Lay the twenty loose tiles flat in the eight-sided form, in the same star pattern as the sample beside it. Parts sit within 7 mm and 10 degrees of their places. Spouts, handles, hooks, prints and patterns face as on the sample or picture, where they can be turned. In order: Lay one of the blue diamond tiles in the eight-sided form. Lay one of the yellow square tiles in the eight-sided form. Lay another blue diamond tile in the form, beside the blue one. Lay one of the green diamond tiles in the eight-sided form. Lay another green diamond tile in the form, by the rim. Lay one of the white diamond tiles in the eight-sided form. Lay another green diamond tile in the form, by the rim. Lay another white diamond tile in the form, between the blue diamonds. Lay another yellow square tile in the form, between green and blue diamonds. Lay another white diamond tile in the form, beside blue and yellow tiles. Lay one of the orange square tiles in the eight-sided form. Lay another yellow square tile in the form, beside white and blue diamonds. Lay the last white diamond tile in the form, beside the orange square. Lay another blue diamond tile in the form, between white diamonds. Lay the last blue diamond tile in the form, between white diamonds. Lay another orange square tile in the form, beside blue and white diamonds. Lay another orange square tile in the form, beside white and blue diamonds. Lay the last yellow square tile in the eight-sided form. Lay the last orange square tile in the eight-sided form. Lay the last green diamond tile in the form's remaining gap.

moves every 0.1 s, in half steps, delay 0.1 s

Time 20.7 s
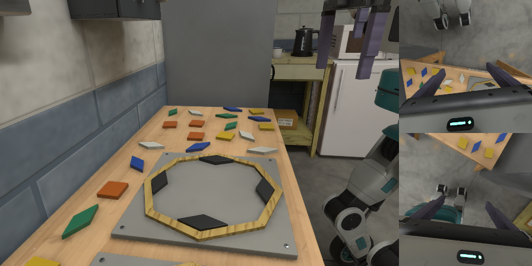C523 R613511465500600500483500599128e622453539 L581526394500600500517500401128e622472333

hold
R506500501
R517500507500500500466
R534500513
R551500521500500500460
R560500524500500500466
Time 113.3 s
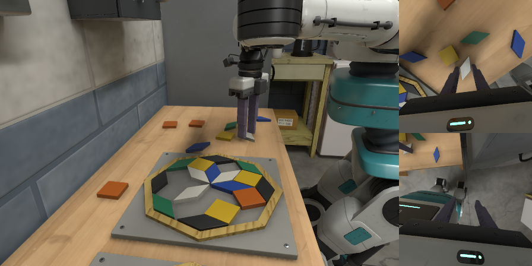C523 R610511491500600500538500593060e649454554 L536576424500600500566500575040e529497350

L500500500500500500490
L500500500
hold
hold
L500488500
L499474495
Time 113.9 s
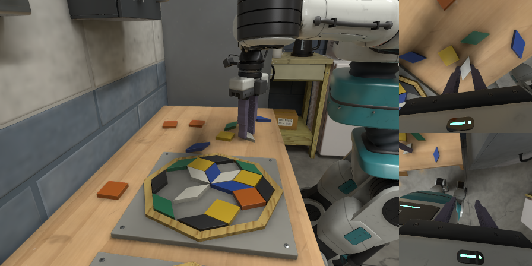C523 R610511491500600500538500593060e649454554 L536576424500600500566500575032e529497350

L494460478500498500500
L488452458500496500500
L481460433500494500500
L475472416500494500500
L473486405498494499500
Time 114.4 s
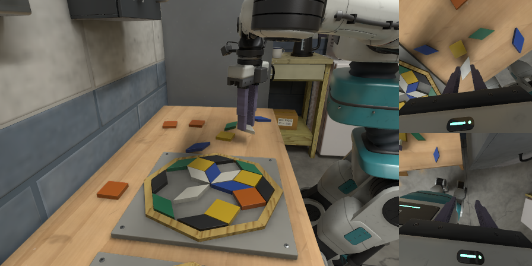C523 R610511491500600500538500593060e649454554 L534566415499600500564500576032e535494340

L474496403498494499500
L474500403498494499500
L473502405500494500500
L471502404499494502500
L472500402497492501500
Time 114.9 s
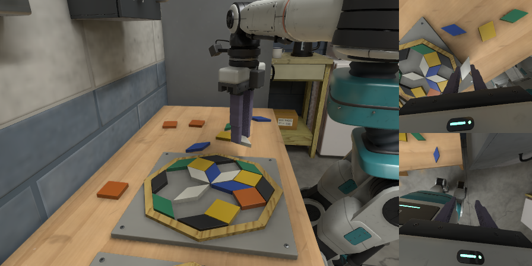C523 R610511491500600500538500593060e649454554 L526565389500600501560499580032e554499319

L474500403498492499500
L473500405498494499500
L473502405499494502500e554516479
L474504406499494502500e550516483
L477510417497494501500e536514491
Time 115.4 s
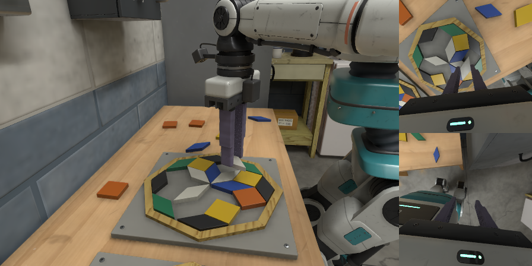C523 R610511491500600500538500593060e649455554 L519565363500600501555499584032e571503309

L479516434497494501500
L486520457
L494520478500496500500
L498512492
hold
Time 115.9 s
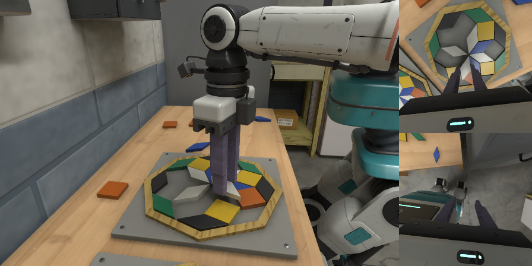C523 R610511491500600500538500593060e649455554 L515569347500600500551500586032e578505307

hold
hold
L500504500
L500508500
L500510500
